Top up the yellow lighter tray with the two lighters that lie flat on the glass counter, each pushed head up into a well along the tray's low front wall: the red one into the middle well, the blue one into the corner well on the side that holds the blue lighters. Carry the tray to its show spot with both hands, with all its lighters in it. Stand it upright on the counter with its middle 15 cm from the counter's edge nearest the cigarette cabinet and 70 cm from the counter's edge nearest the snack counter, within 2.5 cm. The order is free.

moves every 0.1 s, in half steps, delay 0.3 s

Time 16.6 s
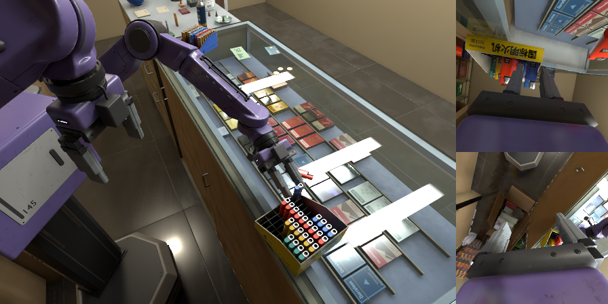C548 R451581324500600500535500594094e390556274 L537641341545550426586500552035e448570414

L510494545523476526500
L520504538526472530509
L527510532528470531500
L528514529528470531500
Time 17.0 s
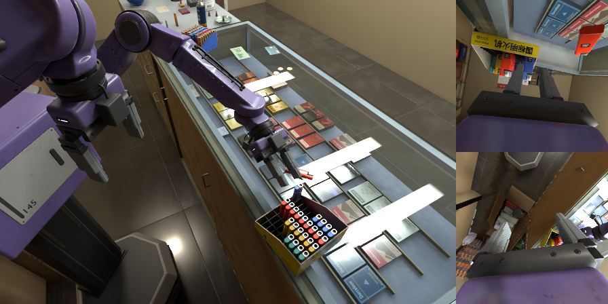C548 R450581324500600500535500594094e390556275 L536637349545556431583503556035e444565414

L526514530528470531500
L524512530528472529500
L524512530528472529500
L523514528528470529500
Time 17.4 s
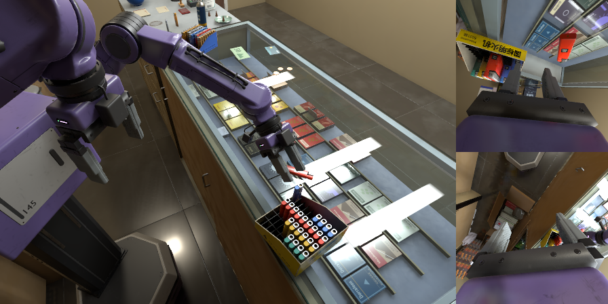C548 R450581324500600500535500594094e390556275 L540639354544573447572506569044e441562399

L523514528528470531500
L521512527526470530500
L519512528525472528500
L518510526522474525500
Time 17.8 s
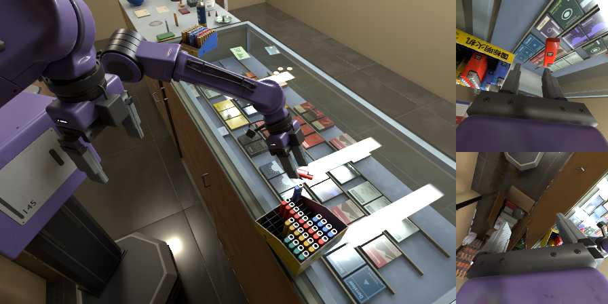C548 R450581324500600500535500594094e390556275 L543641358538586465560506580044e442568387

L515508522519478521500
L512506517515484516500
L506504513509490510500
hold
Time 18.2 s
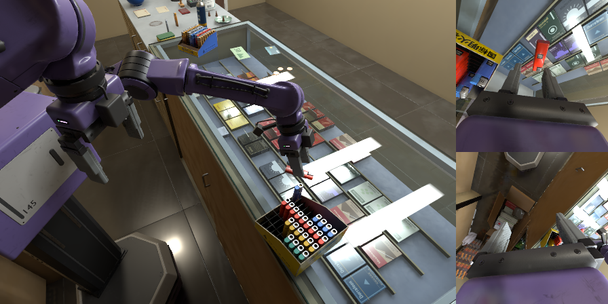C548 R450581324500600500535500594094e390556274 L546643362528594482547503588044e448578384

hold
hold
hold
hold
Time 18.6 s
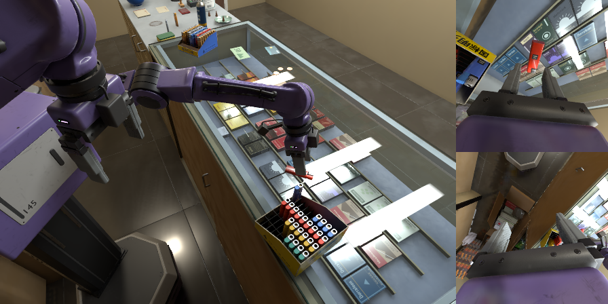C548 R451581324500600500535500594094e390556274 L548644364523597489542500591044e452586385

L500520500
L501538502
L501552502
L501550502
L500536500
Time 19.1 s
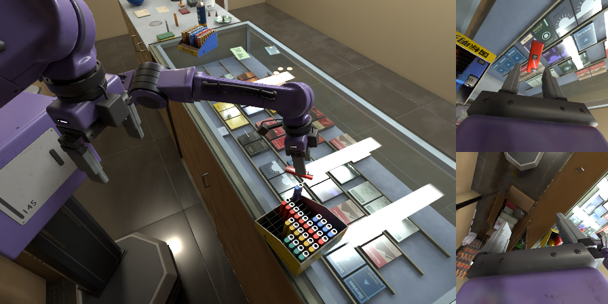C548 R451581324500600500535500594094e390556274 L548644364524597489542500591044e452586385

hold
L500506500500502500500
L498500501
hold
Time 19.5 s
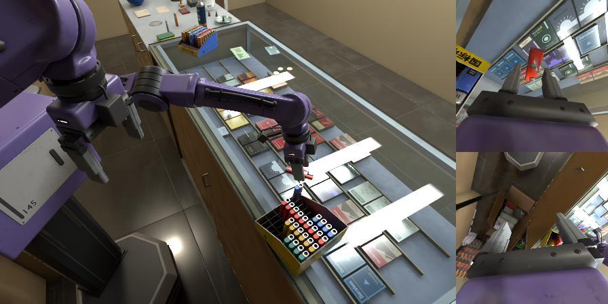C548 R451581324500600500535500594094e390556274 L548651365523597489542500591044e453588385

hold
L500500500500500500460
L500500500500500500460
L500500500500500500470
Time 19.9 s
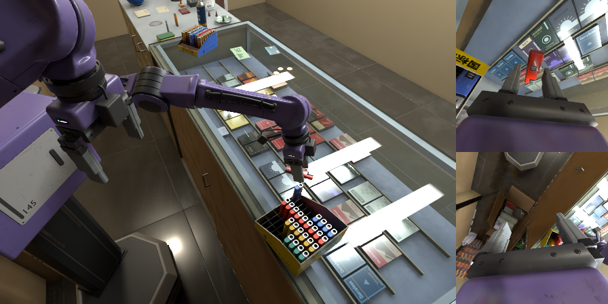C548 R450581324500600500535500594094e390556274 L548652365523597489543500590044e453589385

hold
L498496501
L487484504500504500500
L468470510500508500500e469442482
L431470521500518500500
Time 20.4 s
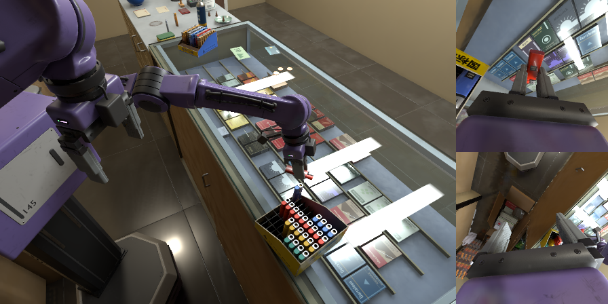C548 R450581324500600500535500594094e390556274 L548652365523597489543500590023e453589385

L397478534500528500500
L370490547502536499500
L359498550503538501500
L364502548503538501500e415402510
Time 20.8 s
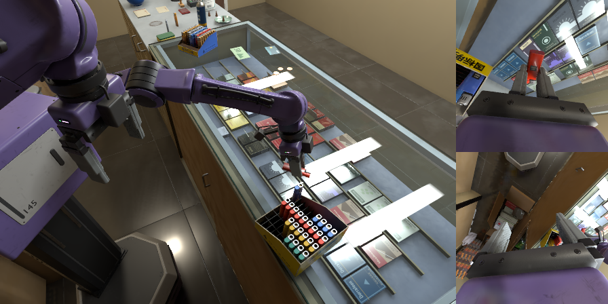C548 R451581324500600500535500594094e390556275 L544649366523597488546501589023e449582383

L379508542501534502500e429424516
L409518530501526502500
L439528519501516502500
L469526509
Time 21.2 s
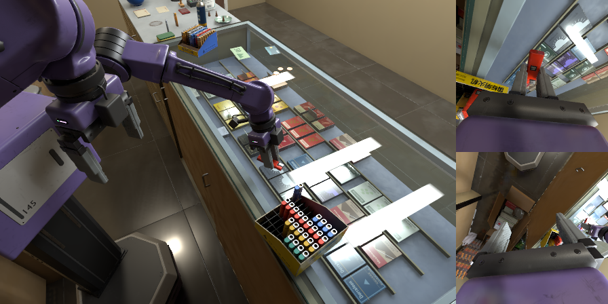C548 R450581324500600500535500594094e390556275 L524648373521596484562499579023e435562382

L487518504501504502515
hold
hold
hold
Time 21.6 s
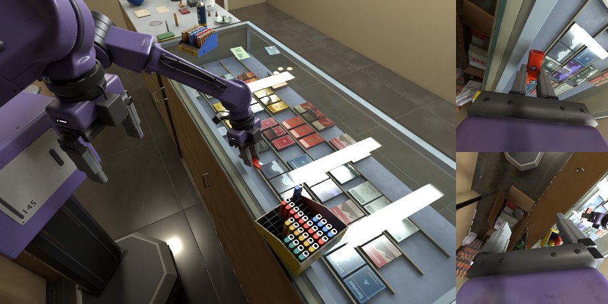C548 R450581324500600500535500594094e390556275 L512651377519597482570500571023e429556384

hold
L500500500506500505500
L502500499512500511500
L502500499521500521500
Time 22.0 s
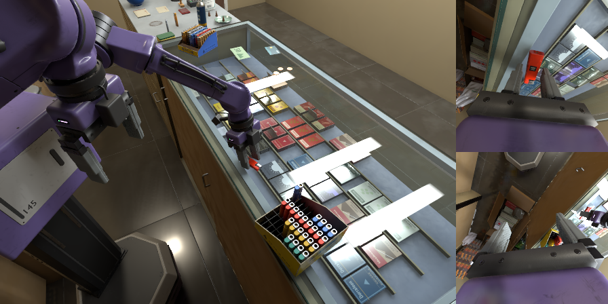C548 R450581324500600500535500594094e390556275 L512652377518597482571500570038e430556384

L502502499527500527500
L499502498531500532500
L499500498533500534500e541550485
L500498500534500536500
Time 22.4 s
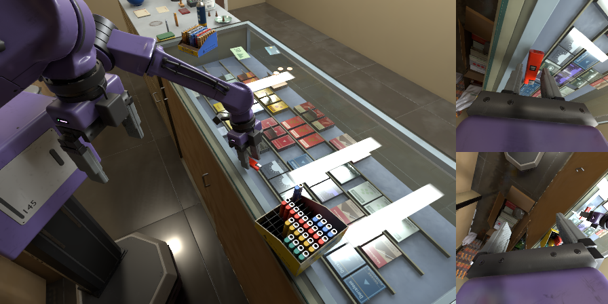C548 R450581324500600500535500594094e390556275 L512652377514598486571500571038e431558382

L501496502536500535500
L499496503536500535500
L499496503536500535500
L498496501533500534500
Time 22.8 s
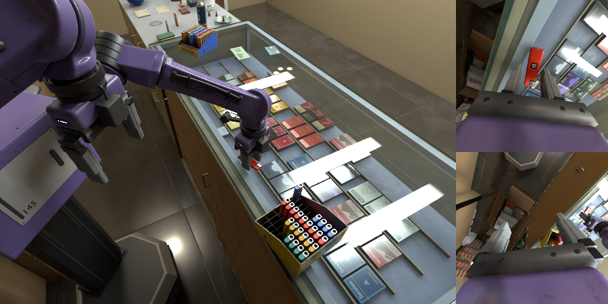C548 R450581324500600500535500594094e390556275 L512652377496600503571500570038e436566379

L500496500533500532500
L500498500527500527500
L501500502524500522500
L499500504515500514500
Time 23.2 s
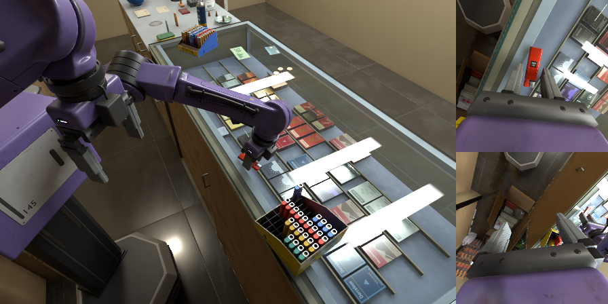C548 R450581324500600500535500594094e390556275 L512651377478595522571500571038e444577378

hold
hold
hold
hold
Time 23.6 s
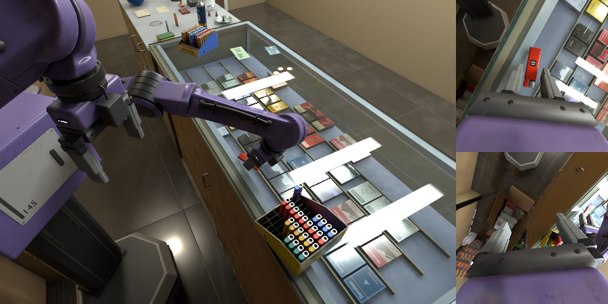C548 R451581324500600500535500594094e390556275 L512651377466588534571500571038e451590380

hold
R504504499499500498460 L500500500500500500462
R510508497498498494460 L500496500
R515514493498496492460 L501476497497500499500
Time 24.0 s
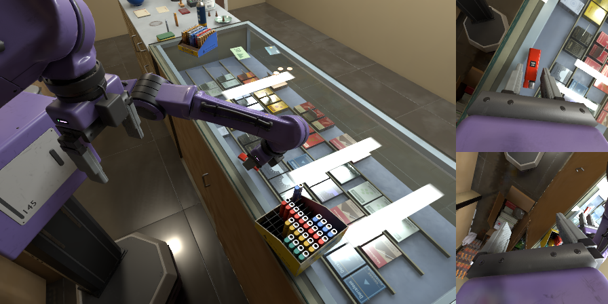C548 R450581324500600500535500594094e390556275 L512651377465587535571500571038e451591380

R520520492498496488476 L502454493494500495500
R526524488498496486500 L503450484482502489500
R529530487497494482500 L505458475473502481500
R533532486496494480500 L507474469463502476500
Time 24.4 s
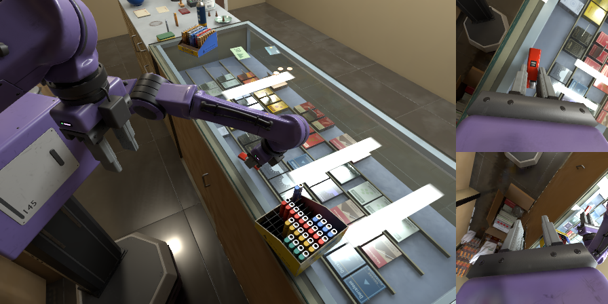C548 R452582324502600499534500594030e390557274 L512650377465587535571500571023e451591380

R535534485496492480500 L510484465459502471500
R535536485496492480500 L512490465457502469500
R537536484495492478500 L512492465457502469500
R537536484495492478500 L512492465457502469500
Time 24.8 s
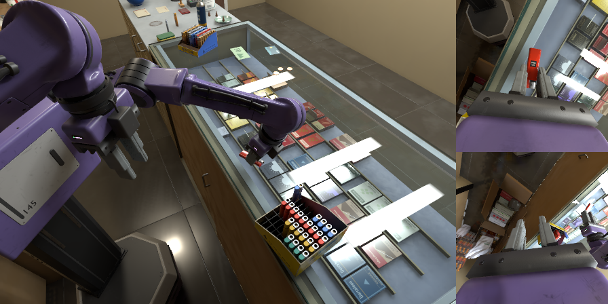C548 R457587322512599498531499595030e391559270 L513644374474594522572503570023e448581381

R537536484495492478500 L512492463457502469500e461442510
R539536484495494478500 L512490463457502469500
R537536484495492478500 L512490463459502471500
R539536484495492478500 L512488465459502471500
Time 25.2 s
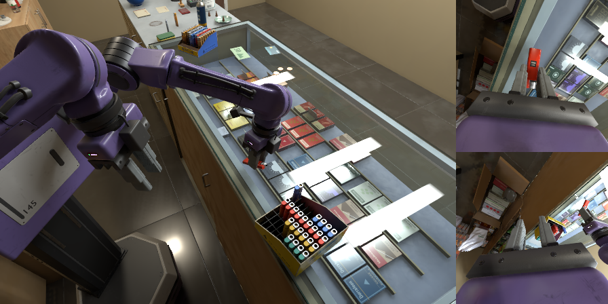C548 R462593319522597496526498596030e392562266 L515643368489599500573508568023e441569382

R537536484495492478500 L512488465458502471500
R537534484495492478500 L512488463457502469500
R537534484495494478500 L510486464457502469500
R538534486495492478500 L510486464457502469500
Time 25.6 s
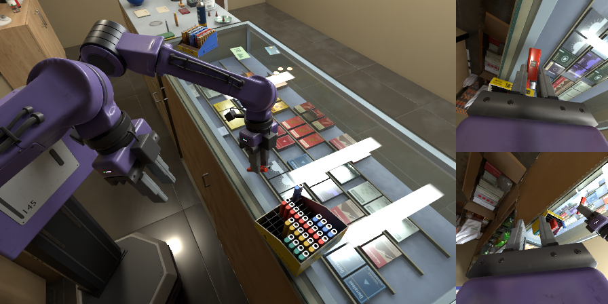C548 R468598317534594495522498597030e393566262 L517641362505597478576511565023e436562384

R538536486495492478500 L510484465458502471500
R538536486495492478500 L510484465458502471500e502484573
R538536486496492480500 L510484465458504471500e507492582
R537534484496494480500 L508484466457502469500e514500592
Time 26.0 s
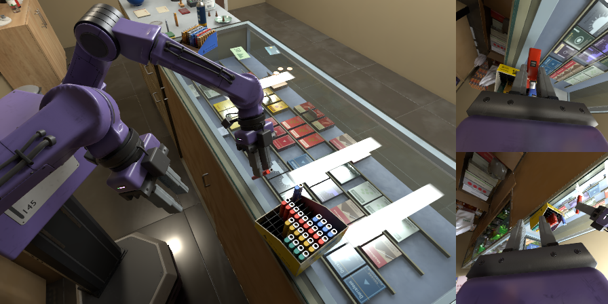C548 R474604314544589494518498598030e393570258 L518639356520588456578513561023e433556392

R535532485496494480500 L508482466457502469500
R531530486496494480500 L506480467457502469500
R528526489497494482500 L507480469458504471500
R526524490497494484500 L505480469458504471500
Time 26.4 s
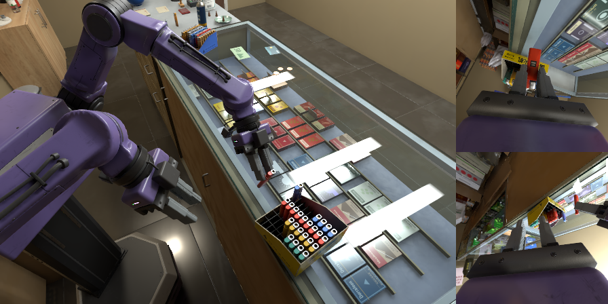C548 R480609312554584494514498599030e394574254 L520637351531572437581514557023e433554403

R523520493498494486500 L507480469458504471500
R519518492497496490500 L510484465460502473500
R515516493497496490500 L516486464463502474500e543602583
R513512494 L521494460473500481500
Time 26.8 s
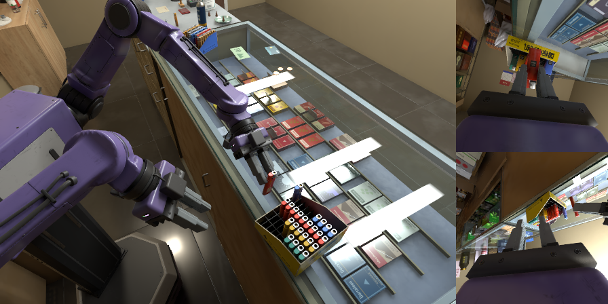C548 R484613310562578494511499599030e394577252 L521634346539550423584514552023e438559422

R511510495500498494500 L525502459483500486500
L519506467
hold
hold
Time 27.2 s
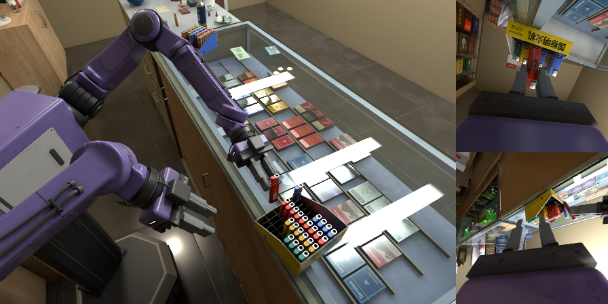C548 R487616309566575494509500600030e394579250 L523632340544530415586513549023e445574436

hold
hold
hold
hold
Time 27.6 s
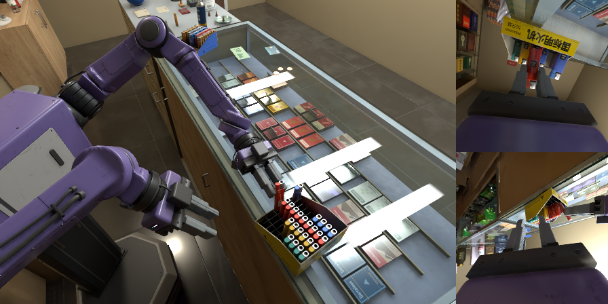C548 R488616309567574495508500600030e394580250 L525633336545527415586512549023e448578435

L503504497
L504506499500502500500
L504510501
L503512503
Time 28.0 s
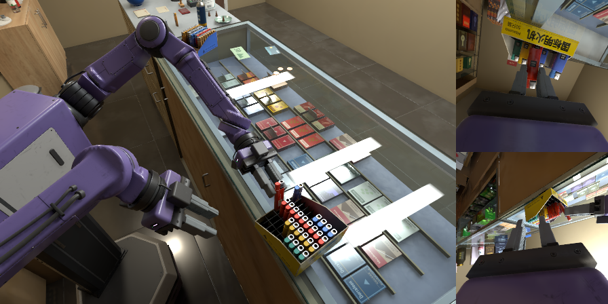C548 R488616309567574495508500600030e394580250 L525633336545527415586512549023e448578435

L503512503
L502512506
L502508506502500499500
L501508504506500500500
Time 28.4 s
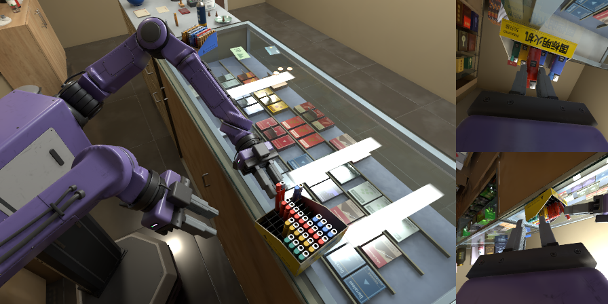C548 R488616309567574495508500600030e394580250 L526635337544527414587512548023e448578434

L499508498515500502500
L498508494521498502500
L499508490528498502500
L498508488528498502500
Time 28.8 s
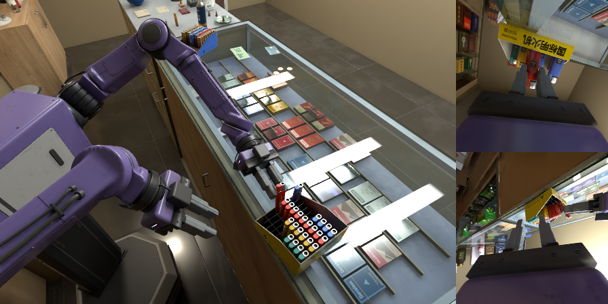C548 R488616309567574495508500600030e394580250 L526636337544528414587511548023e449579434

L500508487528498502500
L500508487526498502500
L501510489521498502500
L502510493515500502500
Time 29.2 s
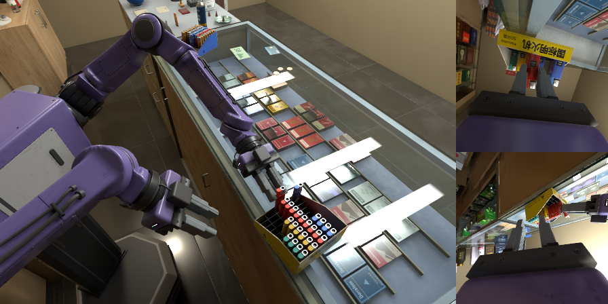C548 R488616309567574495508500600030e394580250 L526638336544540419586505550023e448573428

L501512497
L500514500
L500512500
L500510500
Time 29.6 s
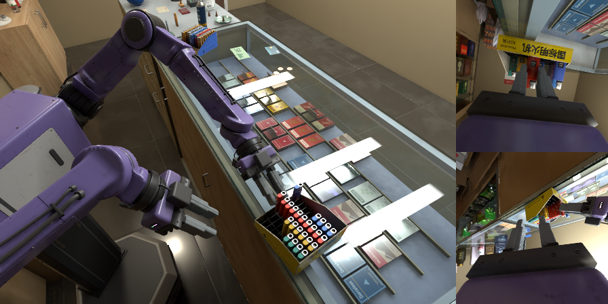C548 R488616309567574495508500600030e395580250 L526639334544549425586501551023e446567419

hold
hold
hold
hold
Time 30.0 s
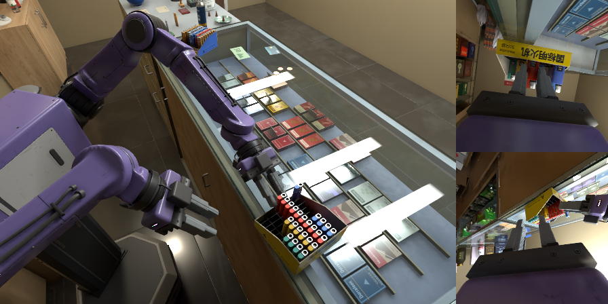C548 R488616309567574495508500600030e394580250 L526641334544549425586500551023e446568418

R512510498500494494500 L500500500500500500512
R524520495502486487500 L498498501
R541536491504478478500 L495480506
R554546485508470470500e495576456 L495456510
R560554485508466466500e492590452 L502428512503500501500
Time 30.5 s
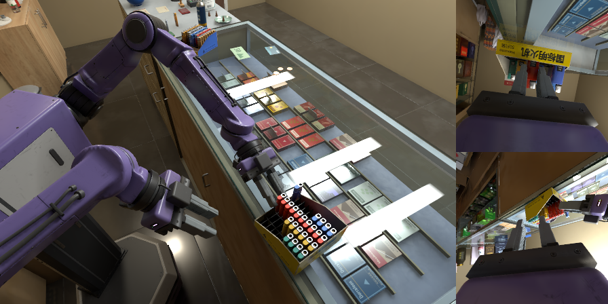C548 R488616309567574495508500600030e394580250 L526641334544549425586500551023e446568419

R564556484509462462500 L515410508
R564556484509462462500 L550418493508500504500
R564558484509462462500 L584440474510500505481
R564558484509462462500 L610462457513500507500
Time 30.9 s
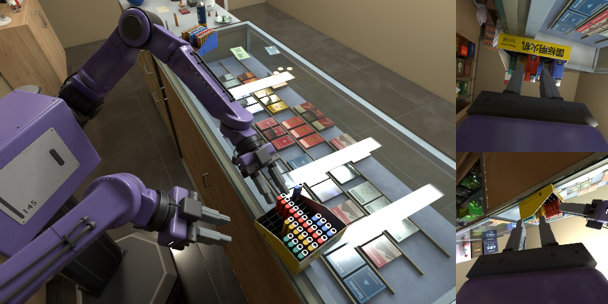C548 R495623307576565507494497600030e394589244 L526636335544549425586500551035e444565418

R564560484509462462500 L619478446513500507500
R560556485510462464500 L609494441511498507500
R555550487508464464500e513526508 L593510442
R545540490507470469500 L563526447505498503500
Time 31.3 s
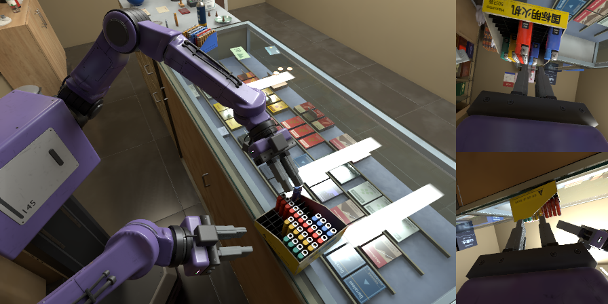C548 R505631305584548525473496596030e393603240 L536625333543554427586500550016e442562404

R534530489505478475500 L541534456
R522518491503486484500 L523530472500500500500
R511508495
hold
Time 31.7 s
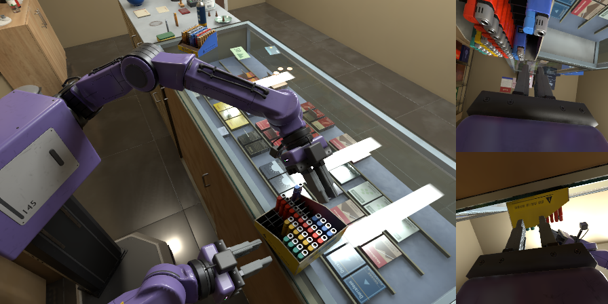C548 R514640303584531544454498589030e394610240 L551625324541559430586500551016e451579390

hold
L500500500
hold
R503500501 L500504500
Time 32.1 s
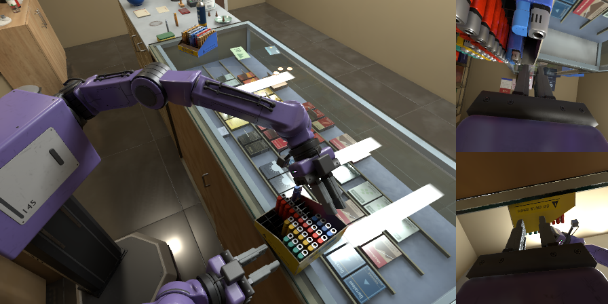C548 R517642302583525550449500586030e397605243 L554629321541559430586500551016e453587387

R511500507 L503516501
R521498512 L503530503
R526498515 L503540503
R526498517 L503540503
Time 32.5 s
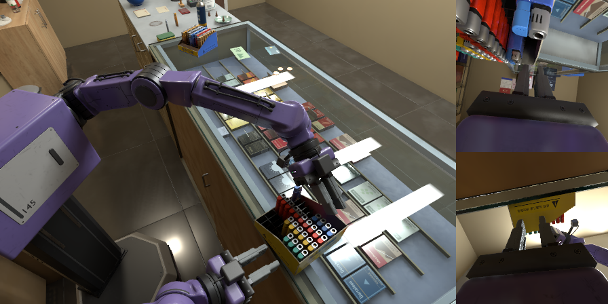C548 R517642302583524550449500586030e397605243 L554629321541559430586500551016e453587387

L501528502
R508500506
hold
hold
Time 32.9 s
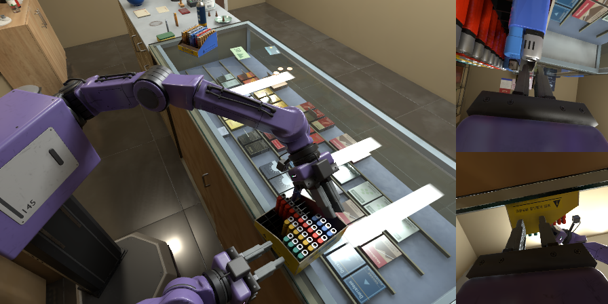C548 R520642304583525550449500586030e400603247 L555634321541559430586500551016e454589387

hold
hold
R503500501 L500502500500500500494
R503500503 L500500500
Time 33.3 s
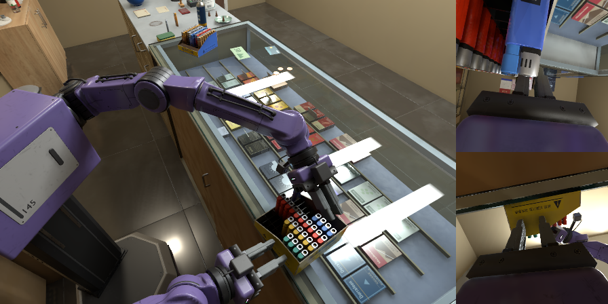C548 R521642305583524550449500586030e401603248 L555636321541559430586500551016e454590387

R506500505 L500500500500500500497
R508500504
R508500504 L500500500500500500497
hold
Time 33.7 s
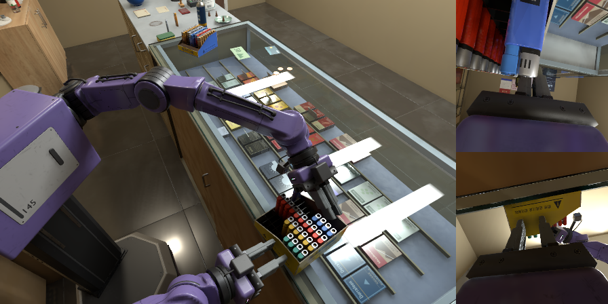C548 R521642305583525549449500586030e401603248 L555636321541559430586500551010e454590387

R505498503
L497500499
hold
L497500499500500500504
